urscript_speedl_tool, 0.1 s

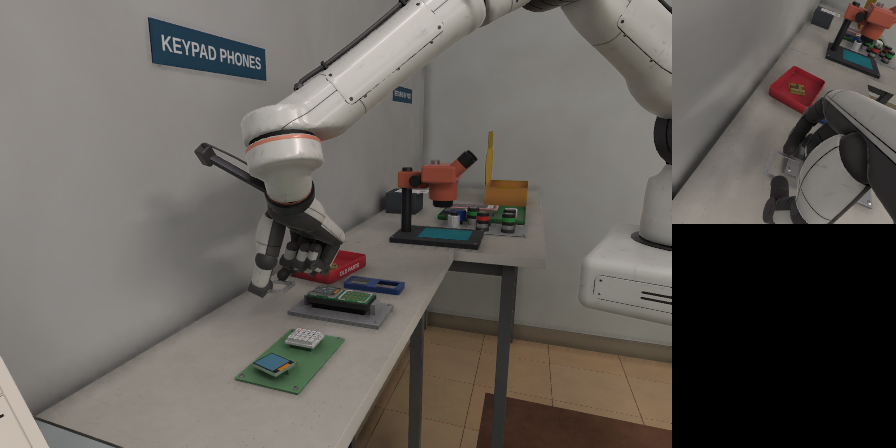R -104 255 693, -30 95 13, 40 0 92, 19, tips 24 39 155, 25 94 157, 9 64 89, -15 60 80, -31 59 72. Base. Camera 1070, 0 21 98, 100 2 0

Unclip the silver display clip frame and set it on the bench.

speedl(in_tool([0.093, -0.120, 0.036, 0.00, 0.00, 0.00]), a=5)
rq_move(247)
set_thumb([0.000, 0.000, 0.000])
set_index([0.000, 0.000, 0.000])
set_middle([0.000, 0.000, 0.000])
set_ring([0.000, 0.000, 0.000])
set_little([0.000, 0.000, 0.000])
set_base([0.000, 0.000, 0.00])
